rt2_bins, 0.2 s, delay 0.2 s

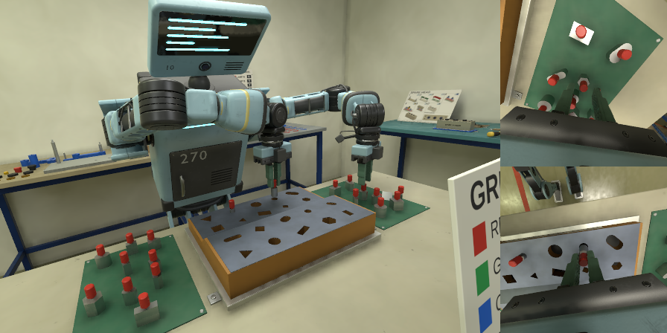R 324 133 98, -1 0 -100, -8 100 0, 15. L 428 419 72, 0 0 -100, -26 96 0, 34. Base. Camera 945 -258 378, -85 43 -29, 47 88 -7

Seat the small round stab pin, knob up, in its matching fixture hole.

0 128 128 124 128 128 128 228 128 128 125 128 128 128 176 128 128 128
